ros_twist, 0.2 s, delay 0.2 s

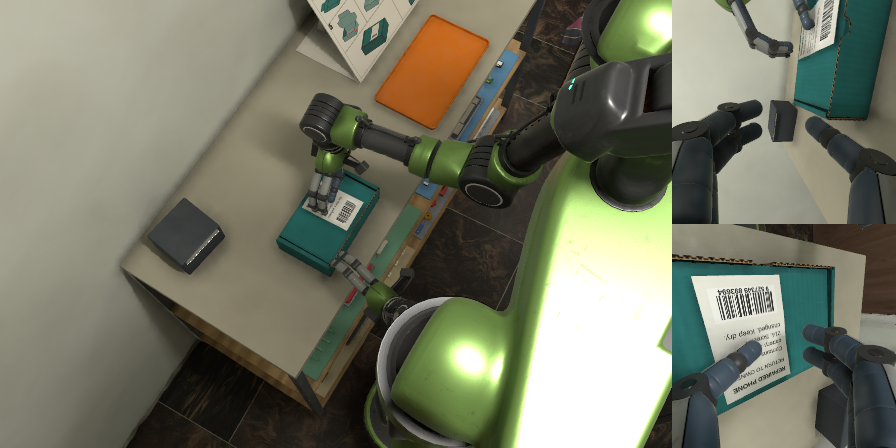R 482 -98 898, -18 59 -79, -3 80 60, 37, tips 0 -29 145, 12 25 147, -12 25 147. L 362 15 935, 94 -23 -23, -24 -1 -97, 39, tips 0 29 146, 12 -28 147, -12 -27 147. Base. Camera 83 360 2325, 23 -28 -93, -84 -54 -5

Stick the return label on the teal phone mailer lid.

right_twist: {linear: {x: -0.059, y: -0.001, z: 0.053}, angular: {x: 0.00, y: 0.00, z: 0.00}}
right_gripper: {position: 0.040}
right_thumb: {thumb_x: 0.000, thumb_y: 0.000, thumb_z: 0.000}
right_index: {index_x: 0.000, index_y: 0.000, index_z: 0.000}
right_middle: {middle_x: 0.000, middle_y: 0.000, middle_z: 0.000}
left_twist: {linear: {x: 0.004, y: -0.001, z: -0.002}, angular: {x: 0.00, y: 0.00, z: 0.00}}
left_gripper: {position: 0.040}
left_thumb: {thumb_x: 0.000, thumb_y: 0.000, thumb_z: 0.000}
left_index: {index_x: 0.000, index_y: 0.000, index_z: 0.000}
left_middle: {middle_x: 0.000, middle_y: 0.000, middle_z: 0.000}
cmd_vel: {linear: {x: -0.001, y: 0.000}, angular: {z: 0.00}}
